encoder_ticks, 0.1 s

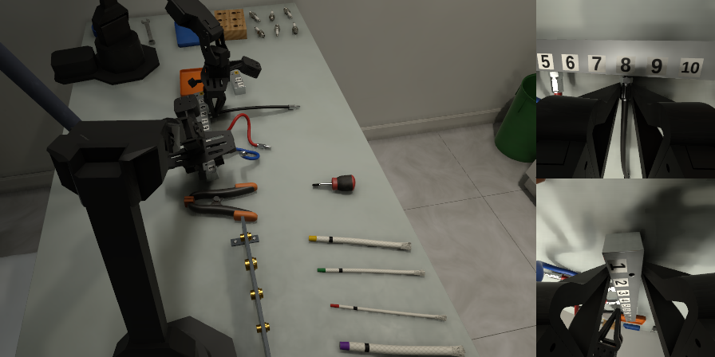R joints 73 16 115 -13 24 -1, 212 -41 21, 22 38 -90, -98 13 -18, 30. L joints 55 17 108 10 53 39, 267 125 27, -8 -13 -99, 16 98 -14, 10. Camera 151 -651 672, 20 62 -76, 95 -32 0
2878,2230,3352,1898,2326,2038,30,2673,2236,3277,2166,2648,2496,10

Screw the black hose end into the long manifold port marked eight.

2878,2230,3352,1898,2326,2038,26,2613,2198,3369,2365,2538,2246,6
